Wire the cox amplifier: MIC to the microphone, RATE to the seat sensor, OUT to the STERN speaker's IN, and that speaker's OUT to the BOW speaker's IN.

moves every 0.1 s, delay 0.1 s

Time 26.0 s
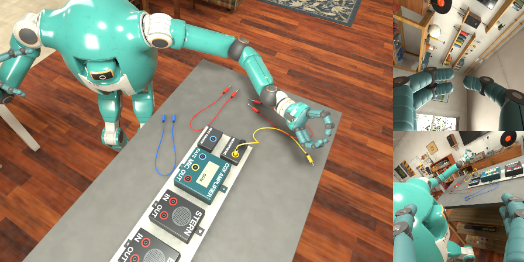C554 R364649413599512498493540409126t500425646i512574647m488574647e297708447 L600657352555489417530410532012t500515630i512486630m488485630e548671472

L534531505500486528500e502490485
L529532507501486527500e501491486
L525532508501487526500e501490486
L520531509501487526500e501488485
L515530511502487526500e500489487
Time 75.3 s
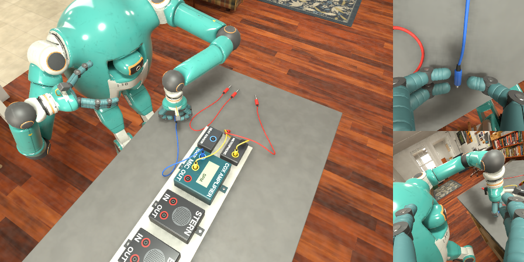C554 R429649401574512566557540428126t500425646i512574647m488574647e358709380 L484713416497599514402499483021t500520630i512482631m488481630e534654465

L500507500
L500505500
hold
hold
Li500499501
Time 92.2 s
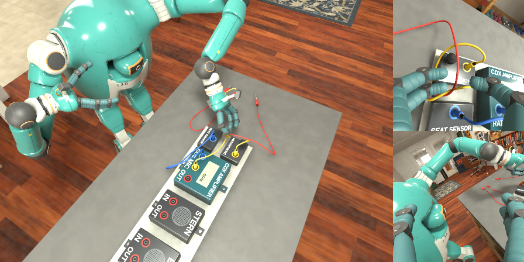C554 R429649401574512566557540428126t500425646i512574647m488574647e358709380 L537693385542571444459459418029t500524630i512478631m488477631e540625482

L508513490
L506511492
L504507494
L502504497
hold
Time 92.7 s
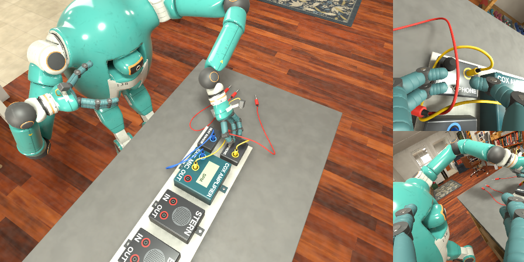C554 R429649401574512566557540428126t500425646i512574647m488574647e358709380 L540698382543571444459459418029t500524630i512478631m488477631e539628479

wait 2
Lt500494500i500505500m500505500
hold
Li500505500m500505500
Lt500497500i500505500m500505500
Lt500498500i500505500m500505500
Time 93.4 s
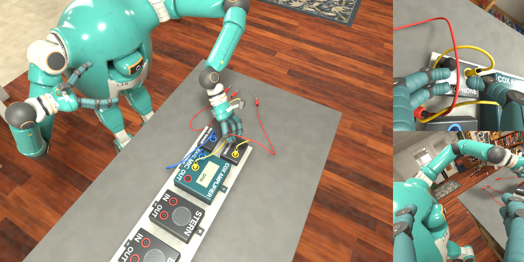C554 R429649401574512566557540428126t500425646i512574647m488574647e358709380 L540698382543571443459459418019t500518630i512483631m488482631e540628479

Lt500498500i500505500m500505500
Lt500497500i500505500m500505500
Lt500496500i500505500m500505500
Lt500496500i500505500m500505500
Lt500496500i500505500m500505500
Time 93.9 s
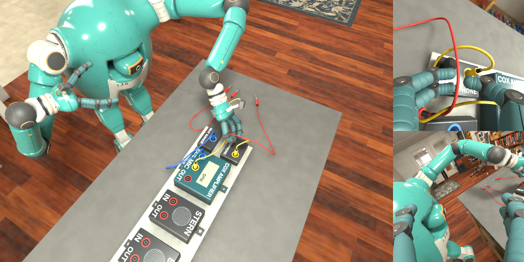C554 R429649401574512566557540428126t500425646i512574647m488574647e358709380 L540698382543571443459459418007t500514630i512490631m488490631e540628479

Lt500496500i500505500m500505500
Lt500495500i500505500m500505500
Lt500495500i500506500m500505500
Lt500495500i500505500m500505500
Lt500495499
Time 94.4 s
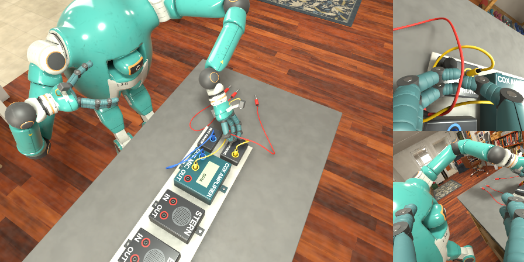C554 R429649401574512566557540428126t500425646i512574647m488574647e358709380 L540698382543571443459459418000t500508630i512496631m488497631e540628479

Lt500494499i500503499
hold
Lt500497497i500504498m500503498
Lt500496496i500506497m500505497
L500498500
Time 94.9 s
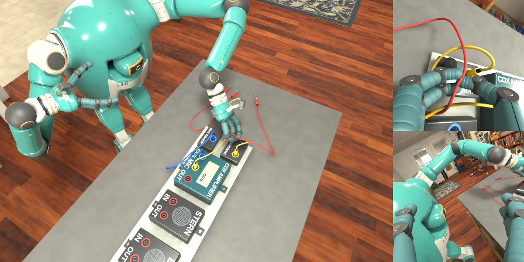C554 R429649401574512566557540428126t500425646i512574647m488574647e358709380 L540698382543571443459459418000t500506631i512498632m488498632e540628479

L499495500
L498489501i500503498
L497484501
L496479501
L495476500
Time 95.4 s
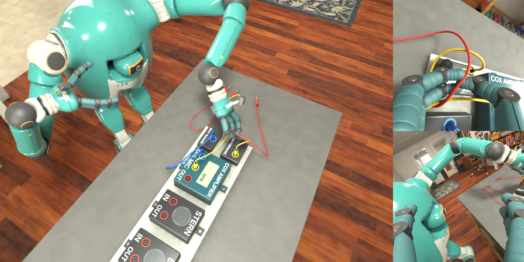C554 R429649401574512566557540428126t500425646i512574647m488574647e358709380 L539691382542571443459459418000t500506630i512500630m488499631e539625481

Re500500499 L494474500e495483502
L494471499
L494470499
L494471499
L494474499
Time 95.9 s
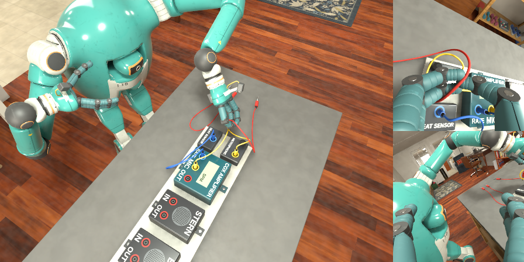C554 R429649401574512566557540428126t500425646i512574647m488574647e358709380 L535675382542571443459459418000t500506630i512500630m488499631e537616482

L496476499
L497479499
L498482499
L499487500
L500492500
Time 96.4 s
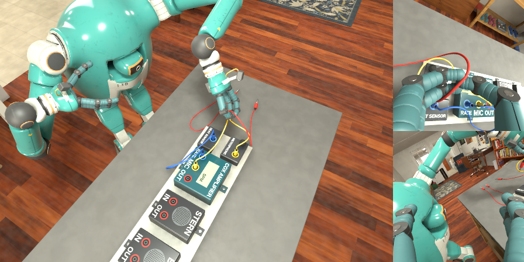C554 R429649401574512566557540428126t500425646i512574647m488574647e358709380 L534665381542571443459459418000t500506630i512500630m488499631e535612483

L500496500
hold
hold
hold
hold
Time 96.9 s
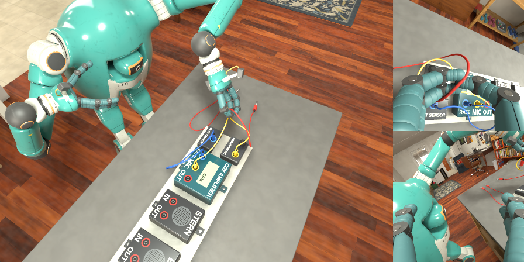C554 R429649401574512566557540428126t500425646i512574647m488574647e358709380 L534664381542571443459459418000t500506630i512500630m488499631e535611483

hold
hold
L500493500
L500485501
L500477503
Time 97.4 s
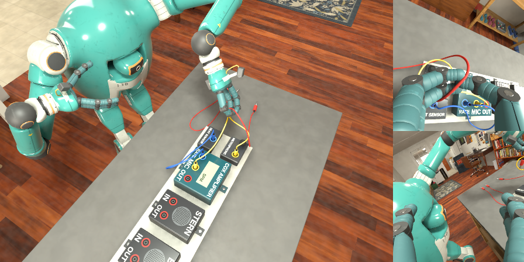C554 R429649401574512566557540428126t500425646i512574647m488574647e358709380 L534660381542571443459459418000t500506630i512500630m488499631e534610484

L501473505e496487508
L502470509e496485512
L502470513
L502474516
L503479517
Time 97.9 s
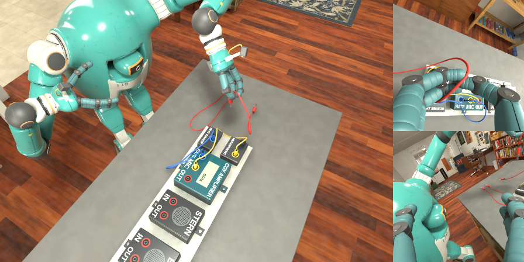C554 R429649401574512566557540428126t500425646i512574647m488574647e358709380 L534645387542571443459459418000t500506630i512501630m488499631e533604491

L503485517
L502490515
L501494512
L501496509
hold
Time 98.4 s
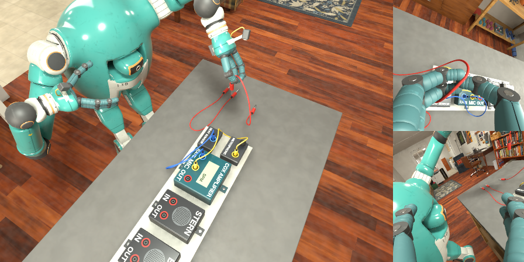C554 R429649401574512566557540428126t500425646i512574647m488574647e358709380 L535640394542571443459459418000t500506630i512501630m488499631e534602498

hold
L500500500
hold
hold
hold
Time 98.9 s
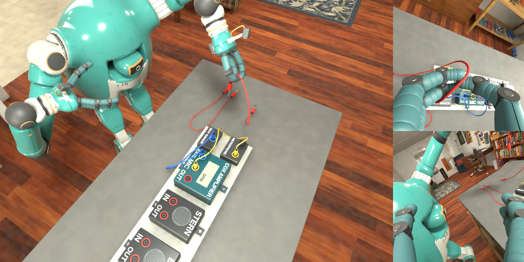C554 R429649401574512566557540428126t500425646i512574647m488574647e358709380 L536640395542571443459459418000t500506630i512501630m488499631e534602498

L497502505
L493504512500499501500
L487507520501498502500
L482511526502498502500
L476517529504496503500e499496511
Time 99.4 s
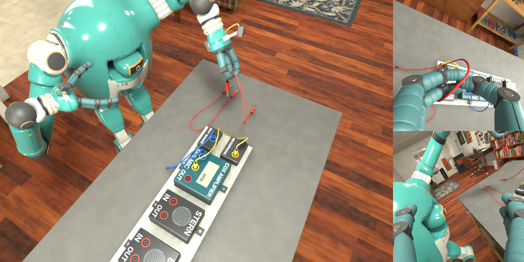C554 R429649401574512566557540428126t500425646i512574647m488574647e358709380 L530643403542572445462459417000t500506630i512501630m488499631e535603503

L470521529505494506500e496494503
L464526523507492508500e495493492
L461531516508490508500
L459536508509489509500
L459538501509489509500
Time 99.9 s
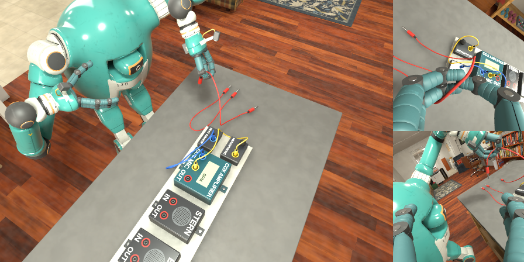C554 R429649401574512566557540428126t500425646i512574647m488574647e358709380 L511659414539583461481466408000t500506630i512501630m488499631e532599496

L461538497508490509500
L465538494507492508500e486505458
L471538492506493506500e487507462
L477539492504495505500
L485539493502497503500
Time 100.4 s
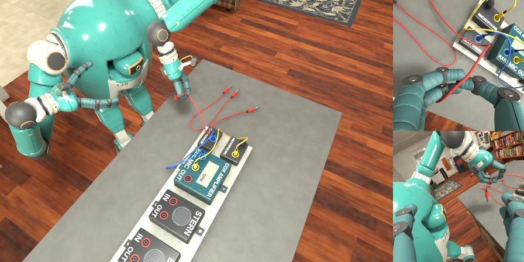C554 R429649401574512566557540428126t500425646i512574647m488574647e358709380 L493680411533592478499477403000t500506630i512501630m488499631e525604473

L492538495501499502500
L498534497
L503530499500500500500
L507525501e503510496
L510521501
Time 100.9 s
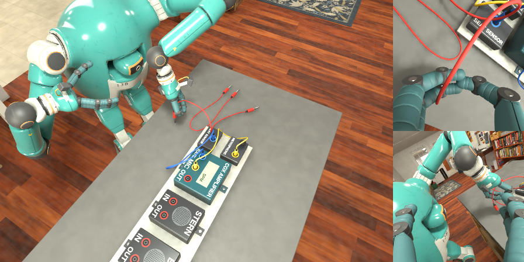C554 R429649401574512566557540428126t500425646i512574647m488574647e358709380 L492698410532592479500478402000t500506630i512501630m488499631e526613466

L510516501
L509513501
L507510501
L506508501
hold
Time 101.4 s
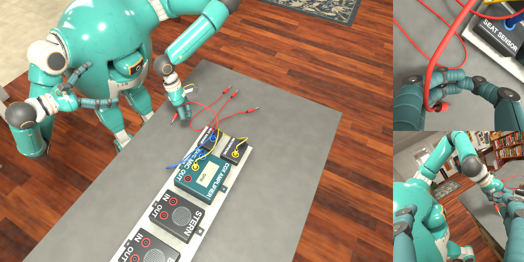C554 R429649401574512566557540428126t500425646i512574647m488574647e358709380 L497705411532592479500478402000t500506630i512501630m488499631e528617466

hold
hold
hold
hold
hold
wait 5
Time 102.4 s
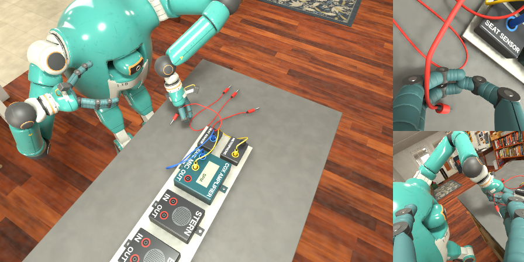C554 R429649401574512566557540428126t500425646i512574647m488574647e358709380 L497705411532592479500478403000t500506630i512501630m488499631e528617466

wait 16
L500500501t500497498i500501500m500503499
L500500502t500507502i500490504m500491503
L500500504t500522506i500472508m500476507
L500500505t500529507i500466508m500469507
L500500506t500526505i500471505m500471504
L500500507i500483501
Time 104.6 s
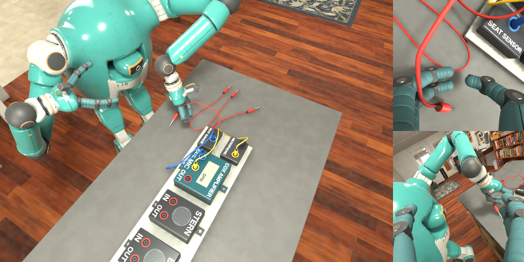C554 R429649401574512566557540428126t500425646i512574647m488574647e358709380 L497705413532592479500478403036t500528636i512474638m488475638e529617468

L500500507m500491500
L500500507
L500500507
L500500507
L500500506
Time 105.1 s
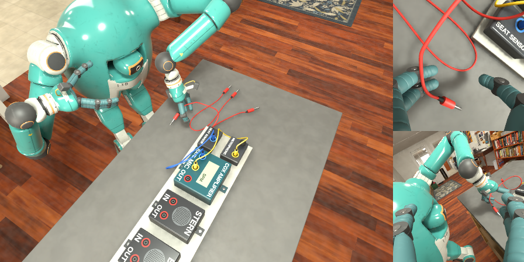C554 R429649401574512566557540428126t500425646i512574647m488574647e358709380 L497705416532592479500478403059t500539637i512462638m488462638e530616470

L500499506
L500497505
L499495505
L498491505
L498487505
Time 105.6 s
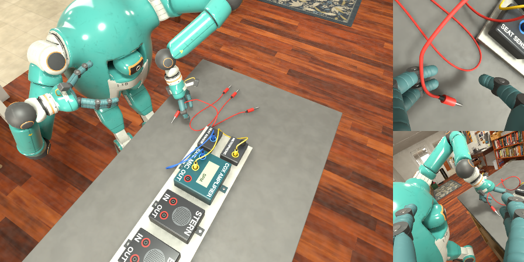C554 R429649401574512566557540428126t500425646i512574647m488574647e358709380 L496703420532592479500478403059t500539637i512462638m488462638e531615472

L497481506
L496475506
L495469505
L494466504e494477513
L494465504
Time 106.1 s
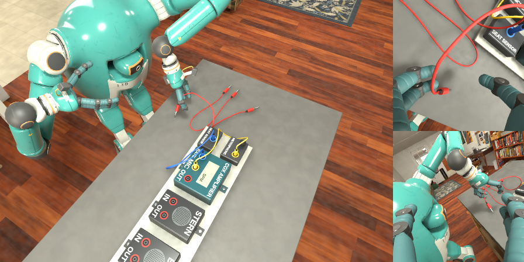C554 R429649401574512566557540428126t500425646i512574647m488574647e358709380 L494690422532592479500477403059t500539637i512462638m488462638e529606478

L494467504
L496474503
L497481502
L499490500
hold
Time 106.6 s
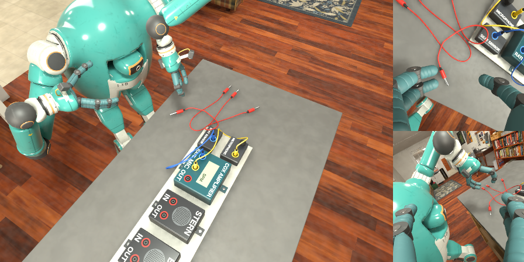C554 R429649401574512566557540429126t500425646i512574647m488574647e358709380 L492676424532592479500478403059t500539637i512462638m488462638e527600482

L500500500
hold
hold
B501496500
B503490500
B505483500
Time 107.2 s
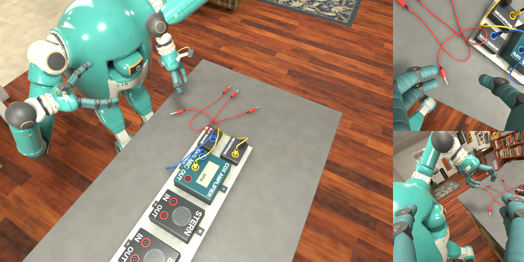C554 R429649400574513566557540428126t500425646i512574647m488574647e357709378 L492675424532592479500478403059t500539637i512462638m488462638e526600481

B508477501
B509472501
B510469501
B510467500
B510467500
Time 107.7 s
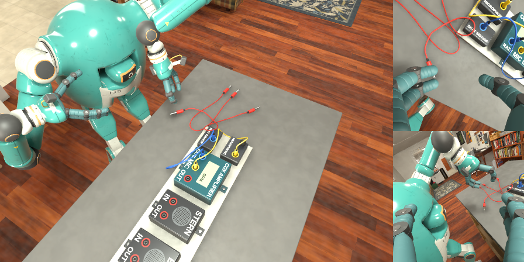C554 R422649387574513566558540429126t500425646i512574647m488574647e349709364 L484675410532592479501478403059t500539637i512462638m488462638e518600467

B510469501
B509472501
B508477500
B506482500
B503489500
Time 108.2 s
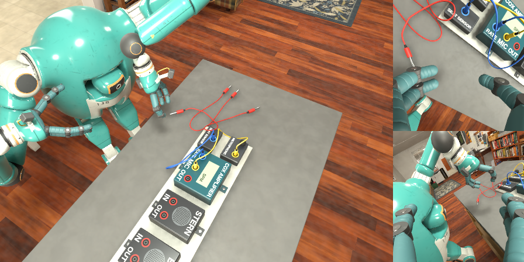C554 R413649372574512566558540429126t500425646i512574647m488574647e342709351 L476675396532592479501478402059t500539637i512462638m488462638e511600454

B501496500
hold
hold
hold
hold
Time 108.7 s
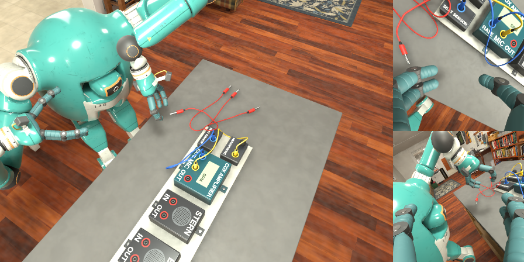C554 R413649371574513567558540429126t500425646i512574647m488574647e341709350 L475675395532592479501478403059t500539637i512462638m488462638e510600453

L503499501499496502500t500498497i500504494m500504494
L508497504497490504500t500486492i500512492m500512492
L513498506495483506500t500487493i500512494m500512494
L517500507494477508500t500491495i500510497m500510497
L523501509493472510500t500498498m500506499
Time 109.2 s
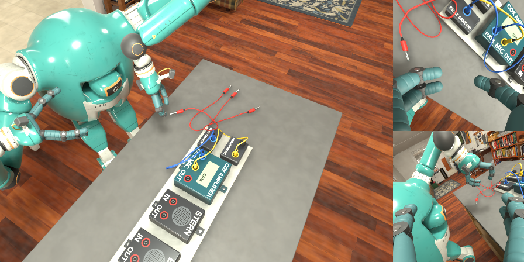C554 R413649371574512566558540429126t500425646i512574647m488574647e341709350 L479675397530593480521473406037t500527631i512473631m488473631e514601460

L528501510493468511500t500499499i500505499m500506499e512507529
L530502511493466511500t500499500i500505500m500505500e511507531
L531503512493466510500t500496500i500502500m500501500e510509530
L532504512493466509500t500494500m500500499e509510529
L533504512494465509500t500497500i500502500m500502500e507510527
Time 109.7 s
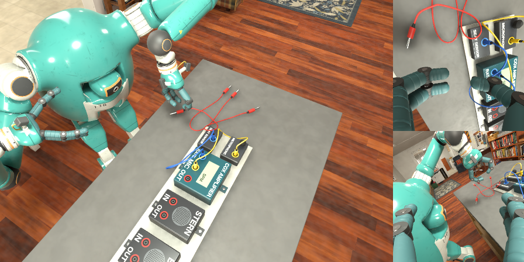C554 R412649371574512566558540429126t500425646i512574647m488574647e341709350 L493676402523596483571472436028t500525629i512480631m488480631e519605473

L533505512495465508500t500501500i500501500m500502500e506510525
L533506513495465508500t500500499i500503499m500504499e504510522
L533506513495465507500t500499500i500501500m500501500e504510523
L533506512496465507500t500497499i500502499m500501499e503509519
L533507512497465506500t500500501i500500501m500500501e502507516
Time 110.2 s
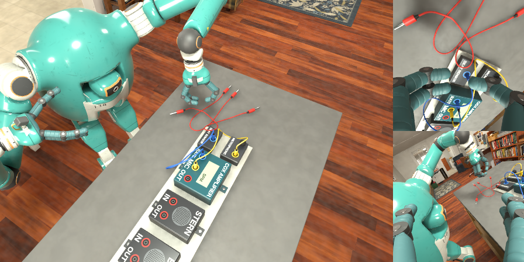C554 R413649371574512566558540429126t500425646i512574647m488574647e341709350 L512679410517598487598483504022t500521629i512482630m488482630e523612489

L533507512497465506500t500498500i500502500m500501500e501506514
L533508512497464505500t500499501i500499501m500499501
L533509513497464504500
L533509513497464504500i500499500
L532509512498464504500
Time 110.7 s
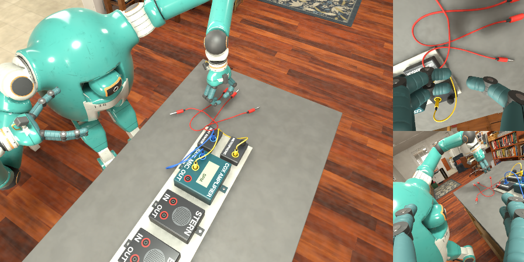C554 R413649371574512566558540429126t500425646i512574647m488574647e341709350 L531684417514599492574495567021t500520629i512482631m488482631e524616496

L532510512499464503500
L532511511499464502500e501502500
L531512511499464501500e501502499
L529513510499464501500e502503495
L528516510499464500500e502503494
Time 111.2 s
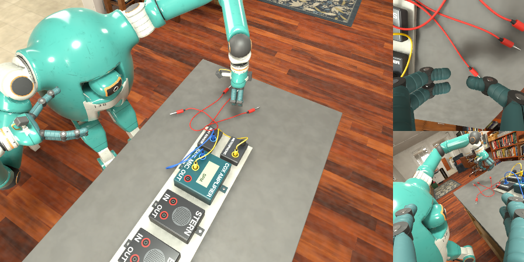C554 R413649371574512566558540429126t500425646i512574647m488574647e341709350 L548690423513599499515499599021t500520630i512482630m488482631e525618495

L527516510499465499500
L522516508500469499500
L516516506500475499500
L510516504500484499500
L506513502500492499500
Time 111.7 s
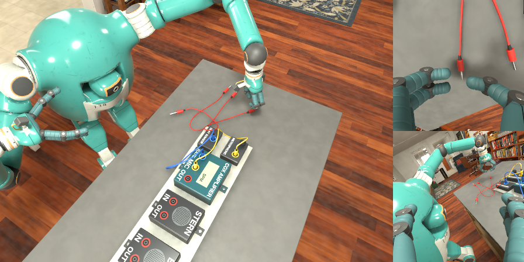C554 R413649371574512566558540429126t500425646i512574647m488574647e341709350 L560699428512599506459500591021t500520630i512482630m488482631e526621491

L502507501500497499500
L500502500
hold
hold
L499506500500499501500
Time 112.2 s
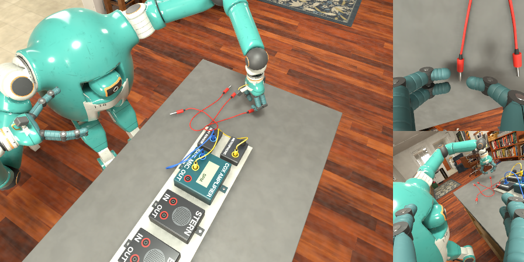C554 R413649371574512566558540429126t500425646i512574647m488574647e341709350 L561701428513599506455500589021t500520630i512482630m488482631e527621491

L498512500
L498517501500498500500
L498519501500498500500
L499519501
L500517500500499500500
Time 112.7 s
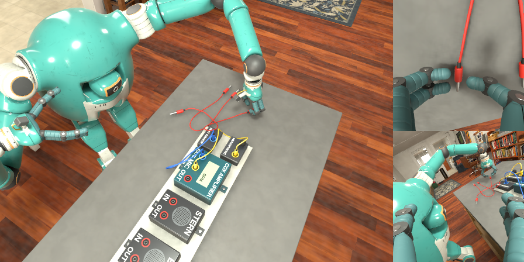C554 R413649371574512566558540429126t500425646i512574647m488574647e341709350 L560710429512599507452500588021t500520630i512482630m488482631e528625489

L500514500
L500510500
L500507500e500499496
L500505500
hold
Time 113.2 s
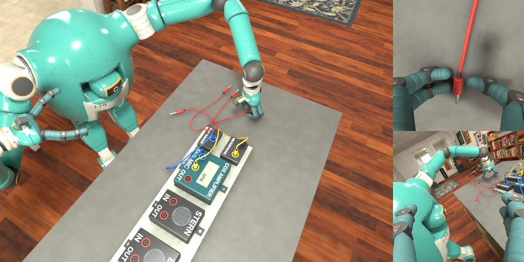C554 R413649371574512567558540429126t500425646i512574647m488574647e341709350 L560715429512599507452500588021t500520630i512482630m488482631e528626487

hold
hold
L500501500
hold
L500502501i500500501
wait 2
Lt500495500i500504501m500505500
hold
Li500504501m500505500
Lt500497500i500504501m500505500
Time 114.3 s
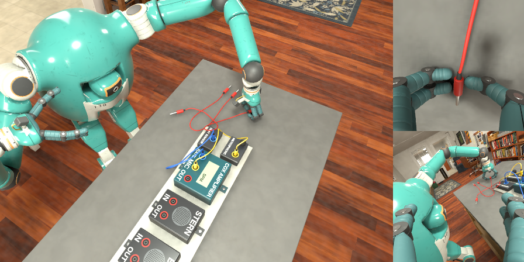C554 R412649371574512567558540429126t500425646i512574647m488574647e341709350 L560716429512599506452500588013t500516630i512485630m488485631e528626487

Lt500497500i500504501m500505500
Lt500502500i500504501m500500499
Li500504500
Li500504500m500499499
Li500504501
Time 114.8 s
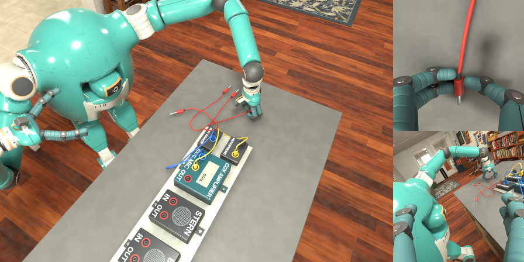C554 R412649371574512567558540429126t500425646i512574647m488574647e341709350 L560716429512599507452500588010t500516630i512490630m488487630e528626487

Lt500499500i500499501
Lt500497499i500499500m500501500
Lt500494498i500501499m500503499
Lt500495497
Li500503499m500504498
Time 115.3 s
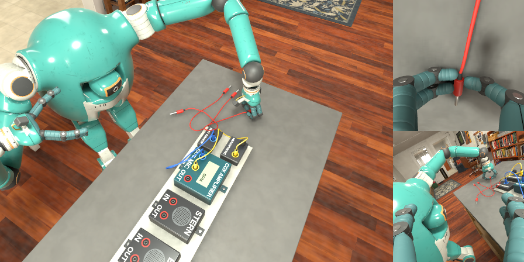C554 R412649371574512567558540429126t500425646i512574647m488574647e341709350 L560716429512599507452500588008t500514629i512491629m488487630e528626487

Lt500496498
hold
hold
L500491500t500490495i500507497m500508496
L499480499501501500500t500483489i500514493m500515492
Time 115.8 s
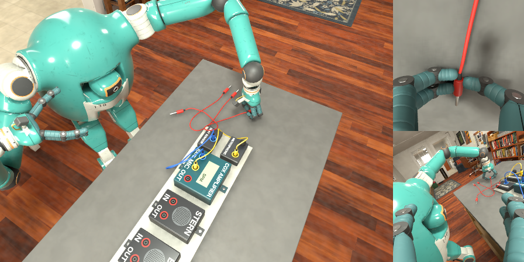C554 R412649371574512567558540429126t500425646i512574647m488574647e341709350 L560716429512599507452500588007t500514629i512491629m488487630e528626487

L496466495501503499500t500478483i500519488m500520488
L492457491503507499500t500478483
L487453485508518497500e495482489
L483454479512528496500t500479484e494479479
L480458476514532496500t500481486i500517490m500517490e493479472
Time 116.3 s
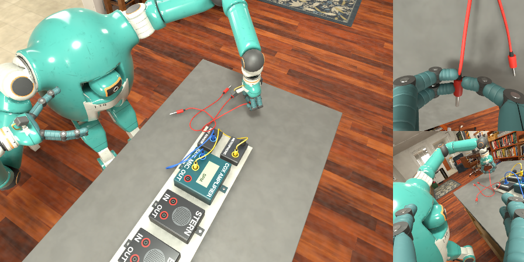C554 R413649371574512567558540429126t500425646i512574647m488574647e341709350 L556695424517598512470494595004t500512628i512492630m488488630e526617485

L479465476515533496500t500484489i500514492m500515492
L479471476516533496500
L479474475517532496500t500483489
L478477474517531496500
L477480474517531496500e486486467
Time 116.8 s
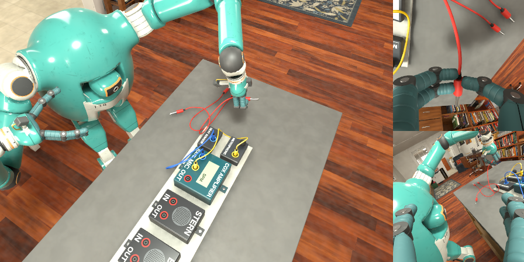C554 R413649371574512567558540429126t500425646i512574647m488574647e341709350 L545677411535590524528465589005t500512629i512492630m488488631e521609468

L477482474518531496500e484486467
L477484474519531496500e483489467
L478486474520530496500e482491467
L477487474521530496500e481493468
L477488473521529495500e479493469
